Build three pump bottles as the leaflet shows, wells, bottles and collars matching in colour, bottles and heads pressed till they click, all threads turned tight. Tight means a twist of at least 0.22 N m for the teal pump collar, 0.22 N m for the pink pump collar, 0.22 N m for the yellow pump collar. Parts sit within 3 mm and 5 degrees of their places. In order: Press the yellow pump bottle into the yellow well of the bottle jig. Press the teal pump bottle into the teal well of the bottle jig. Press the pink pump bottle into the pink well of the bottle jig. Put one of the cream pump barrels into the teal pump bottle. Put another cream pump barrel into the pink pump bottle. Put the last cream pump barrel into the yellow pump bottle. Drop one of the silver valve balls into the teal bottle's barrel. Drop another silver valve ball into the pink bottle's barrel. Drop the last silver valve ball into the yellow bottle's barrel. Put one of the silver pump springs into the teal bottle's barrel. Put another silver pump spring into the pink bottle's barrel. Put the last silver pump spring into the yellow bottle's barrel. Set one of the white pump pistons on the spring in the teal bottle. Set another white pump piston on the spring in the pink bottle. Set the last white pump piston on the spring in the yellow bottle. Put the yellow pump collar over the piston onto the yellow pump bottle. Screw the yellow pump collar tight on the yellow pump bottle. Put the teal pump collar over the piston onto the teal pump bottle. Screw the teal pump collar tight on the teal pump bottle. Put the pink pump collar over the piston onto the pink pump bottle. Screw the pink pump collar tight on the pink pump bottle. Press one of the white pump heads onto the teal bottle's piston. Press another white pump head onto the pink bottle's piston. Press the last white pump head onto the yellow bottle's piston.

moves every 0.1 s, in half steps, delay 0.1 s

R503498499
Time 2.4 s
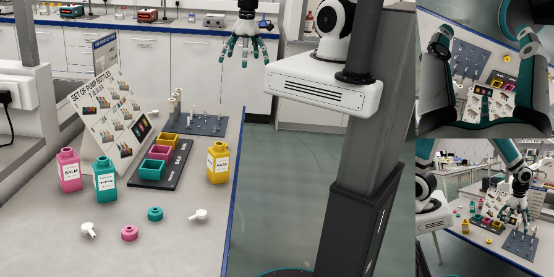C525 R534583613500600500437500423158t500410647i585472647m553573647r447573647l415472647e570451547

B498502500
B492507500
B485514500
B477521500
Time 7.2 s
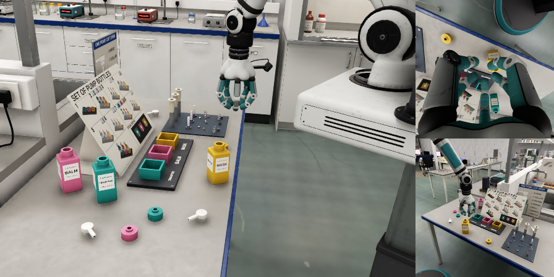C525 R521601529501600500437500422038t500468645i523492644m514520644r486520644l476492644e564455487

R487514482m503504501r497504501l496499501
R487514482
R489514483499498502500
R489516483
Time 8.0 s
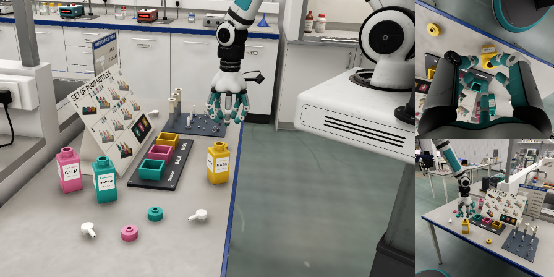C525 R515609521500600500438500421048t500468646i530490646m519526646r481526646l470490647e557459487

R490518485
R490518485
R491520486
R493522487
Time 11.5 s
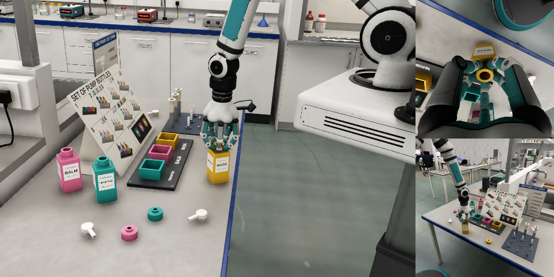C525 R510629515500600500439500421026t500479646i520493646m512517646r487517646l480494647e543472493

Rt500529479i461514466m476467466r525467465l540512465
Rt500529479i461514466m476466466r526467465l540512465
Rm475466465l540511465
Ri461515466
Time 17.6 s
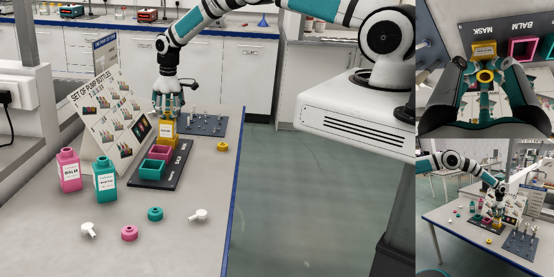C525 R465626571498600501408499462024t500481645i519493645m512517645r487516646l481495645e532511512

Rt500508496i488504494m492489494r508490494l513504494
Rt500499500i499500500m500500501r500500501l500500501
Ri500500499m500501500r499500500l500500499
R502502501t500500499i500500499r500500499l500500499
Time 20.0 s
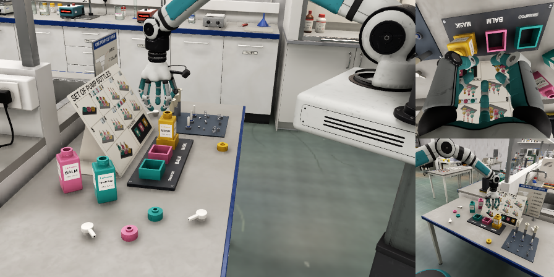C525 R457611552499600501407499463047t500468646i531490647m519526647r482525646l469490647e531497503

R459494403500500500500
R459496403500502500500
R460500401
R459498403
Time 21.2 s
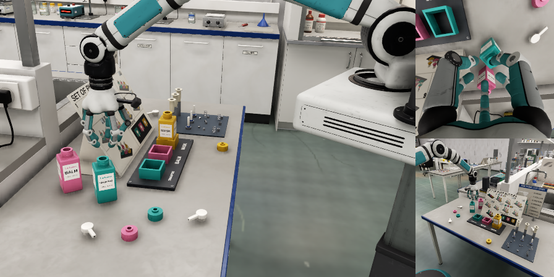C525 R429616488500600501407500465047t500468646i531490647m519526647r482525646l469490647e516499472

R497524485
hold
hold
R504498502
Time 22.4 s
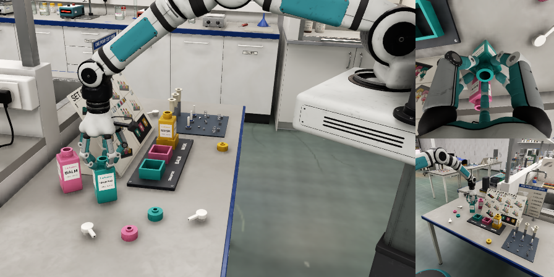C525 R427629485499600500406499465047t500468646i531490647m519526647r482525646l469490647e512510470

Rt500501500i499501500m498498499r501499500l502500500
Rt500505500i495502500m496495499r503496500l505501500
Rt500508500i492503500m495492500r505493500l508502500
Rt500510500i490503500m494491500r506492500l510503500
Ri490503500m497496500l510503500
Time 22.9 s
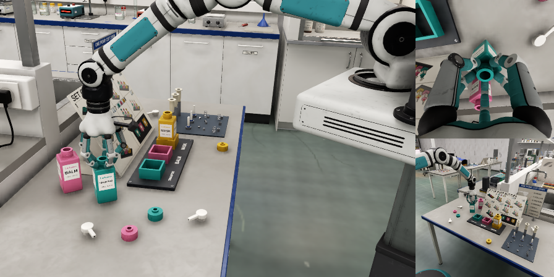C525 R428629485499600500406499465038t500473646i527491647m515522647r484522647l473491647e512510470

Rt500502500i495502500m497496500r503496500l505502500
Rt500506497i492503496m494492496r505493496l507502496
Rt500519490i476508484m484478484r515478484l523508484
Rt500523486i471509479m482474478r519474478l529509479
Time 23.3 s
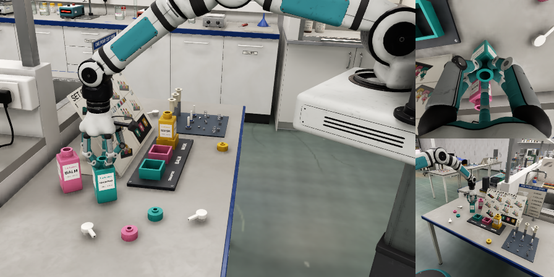C525 R428629485499600500406499465029t500477647i521493647m513518648r487518647l480493647e512510470

Rt500521487i472509481m483475480r518476480l527509481
Rt500521487r517475480l528509481
Rt500522487i472510480m483474479r517474479l529509480
Rt500523486i471511479m482473478r518473478l530509478
R504492500
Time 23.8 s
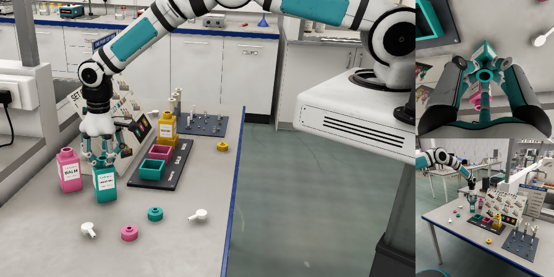C525 R428629485499600500406499465025t500479646i519493646m511517646r488517646l481494646e512510470

R507470504498506499500
R513446509497512501500
R531434530496520503500
R555436550495526502500
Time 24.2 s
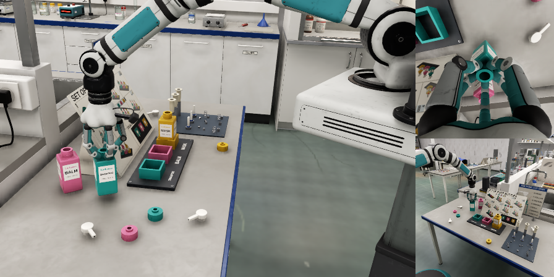C525 R429623486499600499405499470025t500479646i519493646m511517646r488517646l481494646e514504471

R568448564495530502500
R570460567495530502500t500524484i469512476m481471475r518471475l532510476
R573470571495530502500t500526483i468513474m480470473r519469473l534510474
R573478571496530503500t500527482i466513472m479468471r520468471l535511472
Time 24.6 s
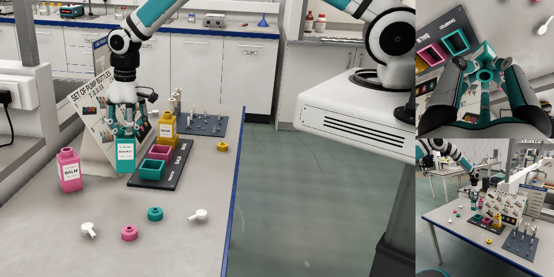C525 R442612499497600496400496491025t500479646i519493646m511516646r488517646l481494646e523488478

R573490571496530503500
R569502567496528503500
R550522547496524503500
R528534524499518502500
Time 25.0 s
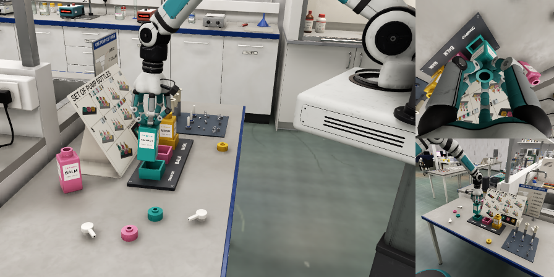C525 R457610514493600493401494514025t500479646i519493646m511516646r488517646l481494646e531480486

R513524509500510500500
R505506503
hold
hold
R503506499501498503500
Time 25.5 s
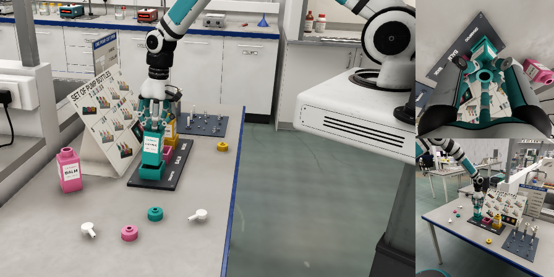C525 R460615518492599493403493523025t500479646i519493646m511516646r488517646l481494646e531482489

R503512499
R503512499i467514473m480468471r519467471
R504506502
R507504504
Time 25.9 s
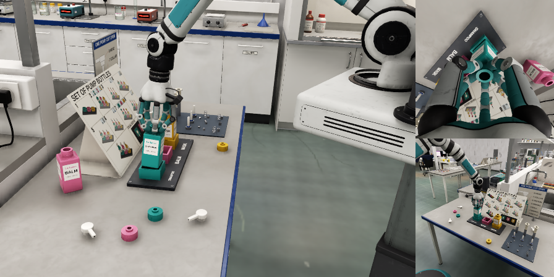C525 R460617518491599493403492522025t500479646i519493646m511516646r488517646l481494646e531483489

R509500505t500525484i469513476m482470475r518469474l533510475
R509498505t500523486i472512480m484472478r516471478l530509479
R507500504
R501506498505500496500r516471477l530509478
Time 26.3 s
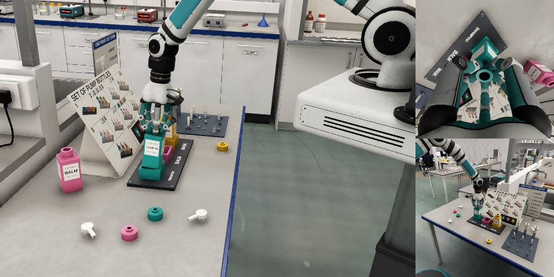C525 R461618519491599493403492522025t500479646i519493646m511516646r488517646l481494646e531483490

R493512492507500490500t500524484i470513477m483471476r517470475l532510476
R487512486509500487500t500526483i469514475m482470474r518468473l534511474
R486510488509500487500t500527482i467514473m481468472r519467471l536511472
R491506491
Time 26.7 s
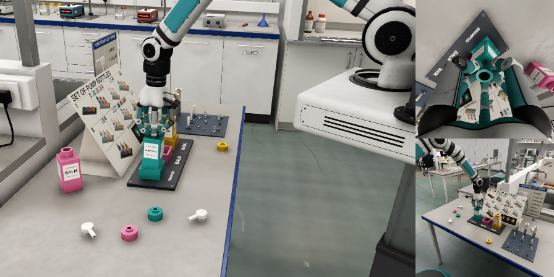C525 R459621517496600498402497522025t500479646i519494646m511516646r488517646l481494646e528486488

R499500497503500499500
hold
hold
R501502498
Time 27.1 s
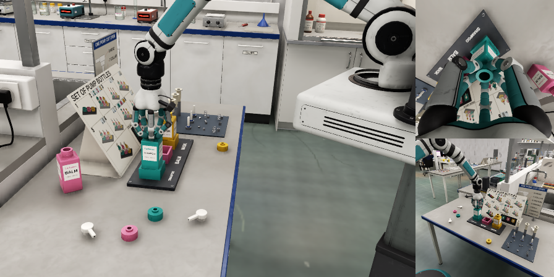C525 R458622516499600501402499522025t500479646i519494646m511516646r488517646l481494646e526488486

R501510498
R502518501
R502524501
R502522501
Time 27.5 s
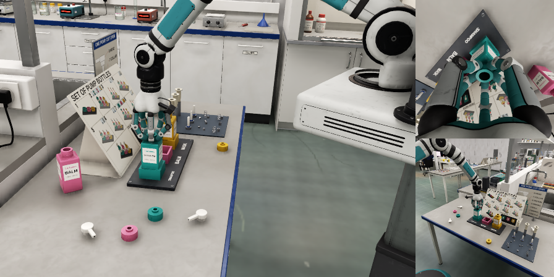C525 R458624516499600501402499522025t500479646i519494646m511516646r488517646l481494646e525490487

R503518499
R502522501t499530479i464515469m479465467r521464466l538512467
R502526501t500531478i461513465m476465464r525466464l540513464
Rl540513465
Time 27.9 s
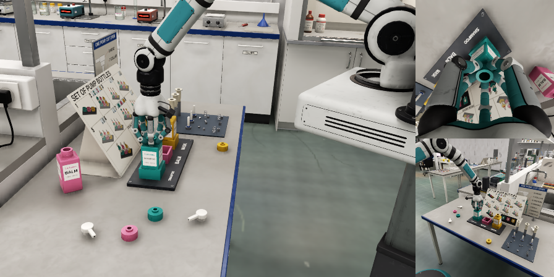C525 R458626516499600501402499522025t500479645i519494645m511516646r488517646l481494646e524492487

R502524501r524466465
R504514502
R504504500
R504498500
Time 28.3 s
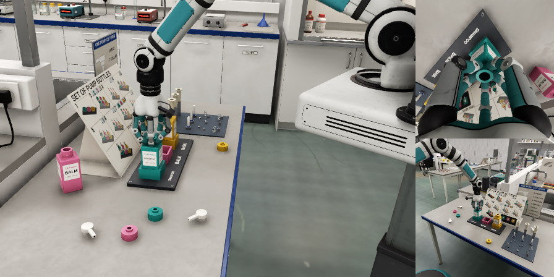C525 R458626516500600501402500522024t500479645i518493645m511516645r489517645l481494645e524492487

R504494502
R502492501
hold
hold
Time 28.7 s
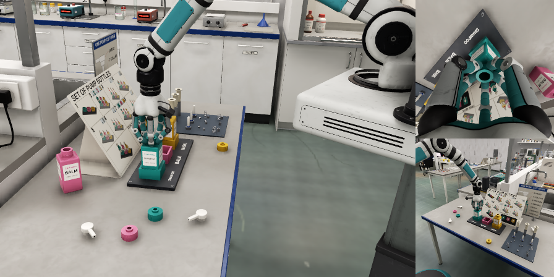C525 R458626516500600500402499522024t500479645i518493645m511516646r489517645l481494646e525491487

R502496501
R502498501t500524485i469511476m481472475r520472476l532510476
Rt500509496i488504494m493489494r508489494l512504494
Rt500499500i500500501m500500501r500500501l500500501
Ri501500500m500501500r500501500l499500500
Rt500500499
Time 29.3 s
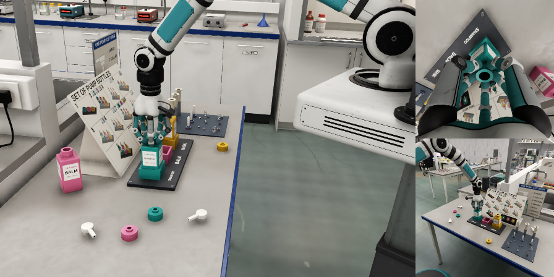C525 R458626516499600501402499522026t500478646i519493646m511517646r488518646l480493646e525491487

Ri500500499m500500499r500500499
Rt500498499i502500499m501502499r499502499l498500499
R504500500t500493500i507498500m505507500r495506500l492498500
Rt500491500i509498500m507508500r494506500l490497500
Rt500492501i510498501m505506501r496505501
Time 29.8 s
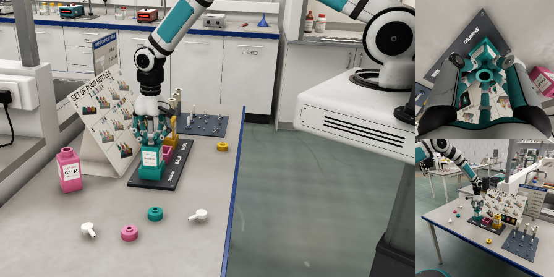C525 R458626516499600501402499522034t500474645i523492645m513520646r486521646l477493646e525491487

Rt500497501i508499501
Rt500501501i504499501l500500501
Ri499500500m500499500
hold
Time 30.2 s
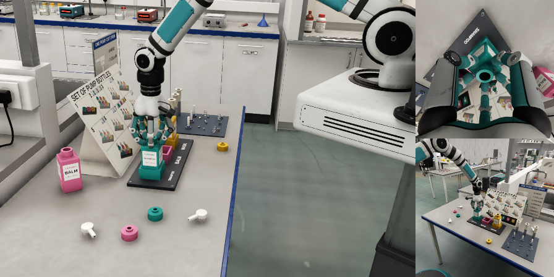C525 R458626516499600501402499522047t500467646i532490646m518525646r482525647l469490646e525491487

Rt500501500i497501500
R502496501
R502492501
R503470499
R509446496
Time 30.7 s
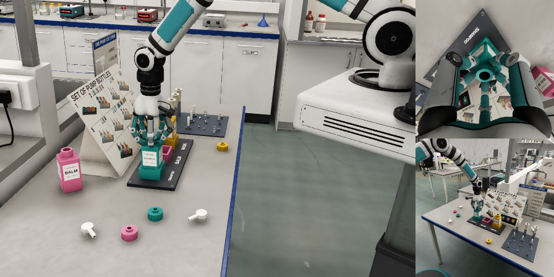C525 R457626516499600501402499522045t500469647i529491646m518525646r482525647l470490647e525491487

R532432488
R554440479
R555474478
R544508481
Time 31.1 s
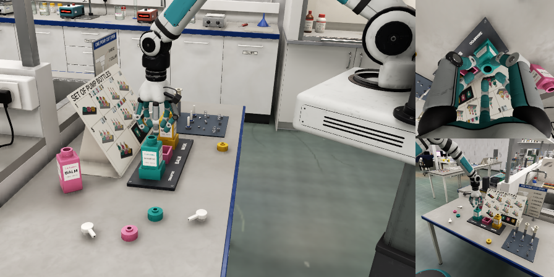C525 R464613513499600501402499522045t500469647i529491646m518525646r482525647l470490647e531479484

R524514490
hold
hold
hold
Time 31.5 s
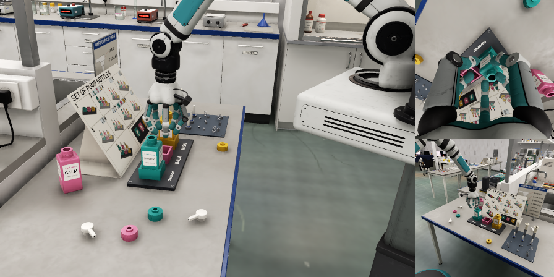C525 R469615511499600501402499522045t500469647i529491646m518525646r482525647l470490647e533477483

B502499500
B508496500
B516491500
B525487500
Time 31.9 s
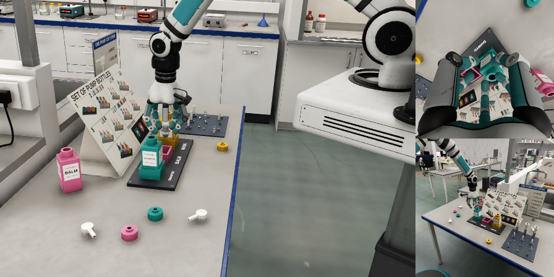C525 R469615511499600501402499522045t500469647i529491646m518525646r482525647l470490647e532477485

B532483500
B538480500
B542478500
B544477500
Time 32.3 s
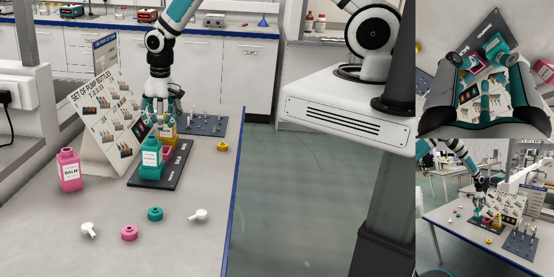C525 R463615527499600501402499522045t500469647i529491646m518525646r482525647l470490647e526477499

B544476500
B544477500
B541478500
B537480499
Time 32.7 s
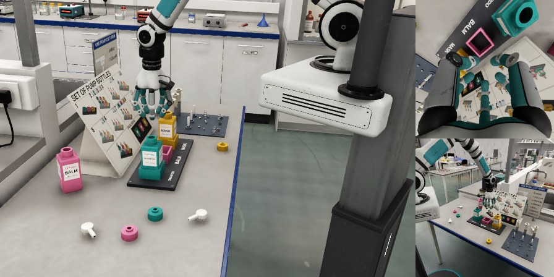C525 R454615547499600500402499522045t500469647i529491646m518525646r482525647l470490647e518477519

B531483499
B524487500
B516492500
B508496500
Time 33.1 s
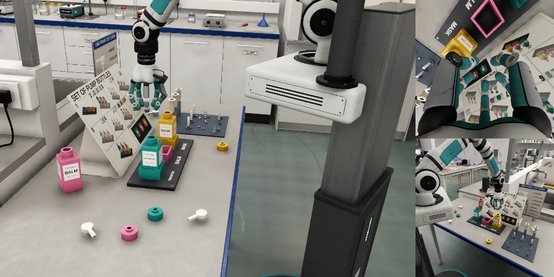C525 R448615561499600500402499522045t500469647i529491646m518525646r482525647l470490647e512476534

hold
hold
hold
hold
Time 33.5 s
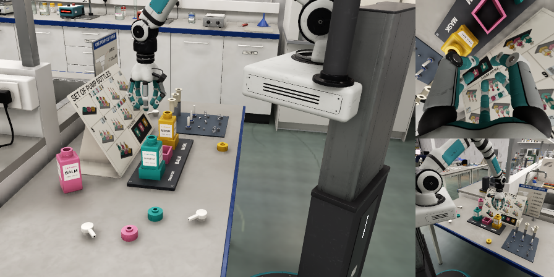C525 R447615564499600501402499522045t500469647i529491646m518525646r482525647l470490647e511476536

hold
hold
hold
R503476486500502500500i501500500m500501500r499500500
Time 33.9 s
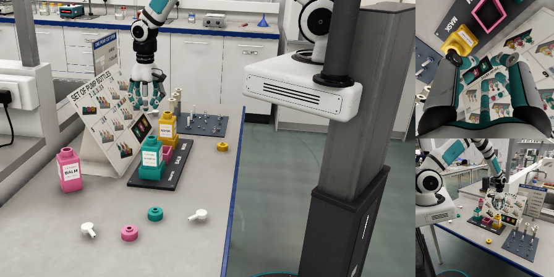C525 R447615564499600500402499522045t500469647i529491646m518525646r482525647l470490647e511477536

R499456468500504500500t500499500i501499500m501501500r499501500l499500500
R496456439500504500500
R495468413500504500500
R492482400500506500500
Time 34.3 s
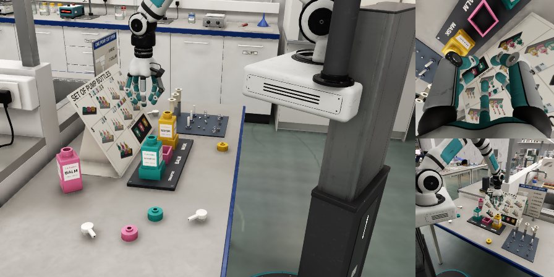C525 R446608557499600501403499524047t500469647i530490646m518525646r481526647l470490647e513472531

R493492399498506499500
R491498399498506499500
R488502400500506500500
R480504403499506502500
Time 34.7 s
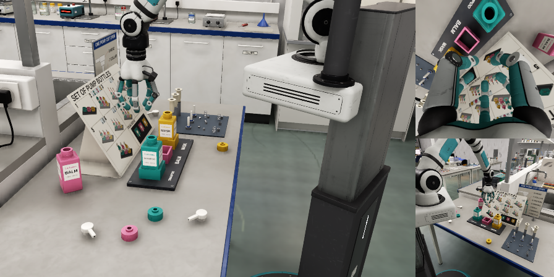C525 R444606534500600501404500528048t500468647i530490646m519526646r481526647l469490647e513469520

R471504402497506501500
R461502408497506501500
R452502413500506500500
R441502420500506500500
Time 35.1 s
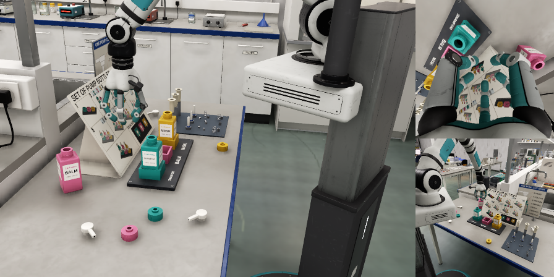C525 R437607512500600501406499533048t500468647i530490646m519526646r481526647l469490647e509472510

R432504427497504501500
R426504435497506501500
R419504443499506502500
R415508452499506502500
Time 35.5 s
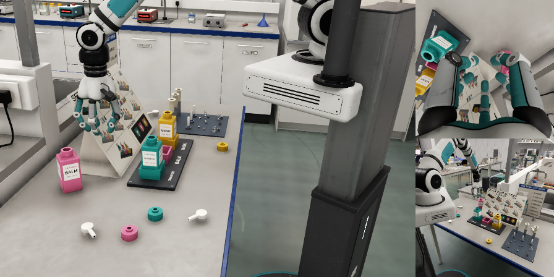C525 R424608497500600500407500536048t500468647i530490646m519526646r481526647l469490647e502482502

R414514465499506502500
R423530495499506502500
R440542527499506502500
R469540545
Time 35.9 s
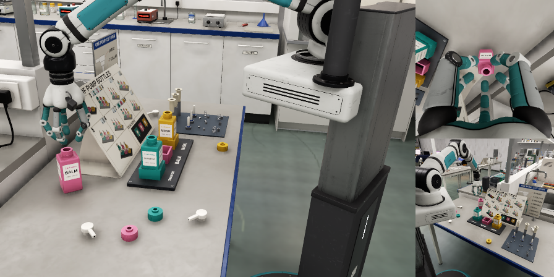C525 R405612488500600500409500541048t500468647i530490646m519526646r481526647l469490647e492500499

R494528545499502502500
R505512525
R504502509
hold
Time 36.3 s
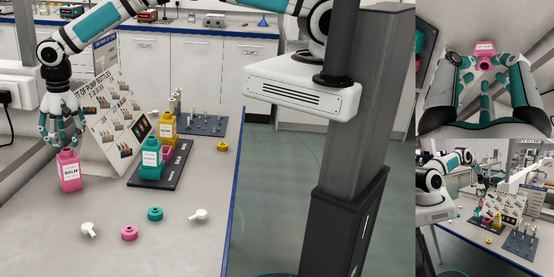C525 R399620496500600500410500544048t500468647i530490646m519526646r481526647l469490647e489509502

hold
R504516502
R504534502502502501500
R504540502
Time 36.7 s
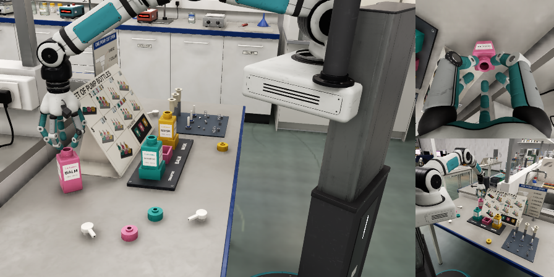C525 R399621496500600500410500543048t500468647i530490646m519526646r481526647l469490647e489510503

R503532499
R504518500
hold
hold
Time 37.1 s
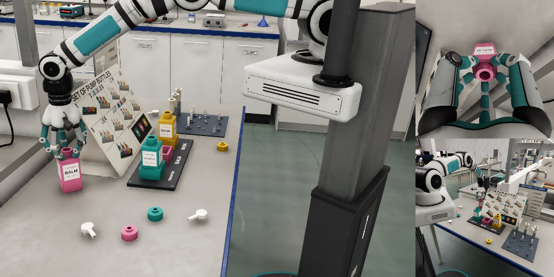C525 R399629497500600501410500544048t500468647i530490646m519526646r481526647l469490647e488515502

Rt500502500i499501500m499499500r501498500l502500500
Rt500506500i495502500m497496500r503495500l506502500
Rt500509500i492503500m495493500r505493500l509503500
Rt500510500i490503500m494492500r506491500l511503500
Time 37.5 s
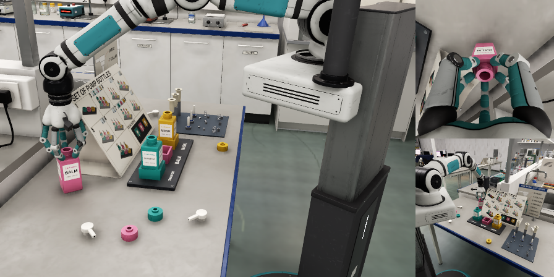C525 R399629497500600501410499544044t500471647i529491647m518524647r482524647l471491647e488515502

Rt500506500i490503500m494492500r503495500l506502500
Rt500499500i499500500m499500500r504495500l500500499
Rt500507497i491503495m494492495r506493496l513504494
Rt500519490i475508484m485478484r516479484l529509483
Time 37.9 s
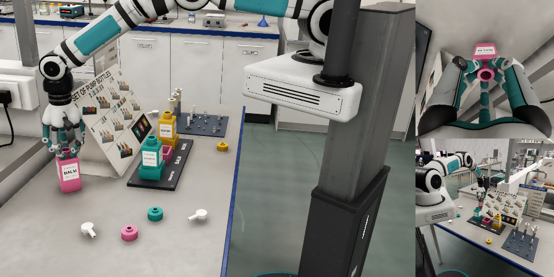C525 R399629497500600501410499544030t500477647i522492648m514520648r487517648l476492648e488515502

Rt500528482i464513472m478469472r523470471l538512472
Rt500529480i462514469m476467469r524468468l536511471
Rt500528481i463514470m476468470r523470469l535509472
Rt500527482
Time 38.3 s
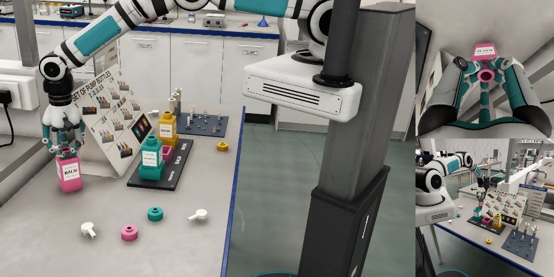C525 R399629497500600501410500544025t500481646i520492646m513518646r488516646l483496645e488515502

Ri464514471
Rr524470470
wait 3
Rt500527481i464515470l535508473
R503496499
hold
hold
Ri464516470m476468469r525470469l535508472
hold
R504482500
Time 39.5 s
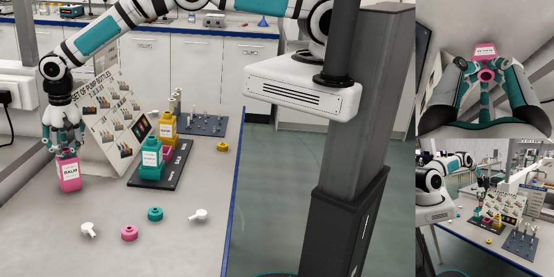C525 R399629496500600501410500544025t500481646i520492646m513518646r488516646l483496645e488515502

R504454500499504502500
R504426502497508501500
R504404502497512501500t500528481i464517469m476467468l536507471
R504394500497514501500
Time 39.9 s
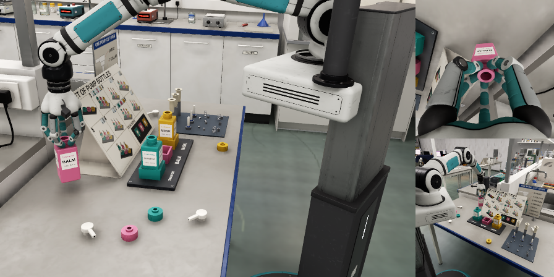C525 R399620497499600500412499547025t500481645i520493646m513518646r488516646l483496645e489508503

R504390500498514499500
R505392503498514499500
R508394507497516501500
R522398514497516501500
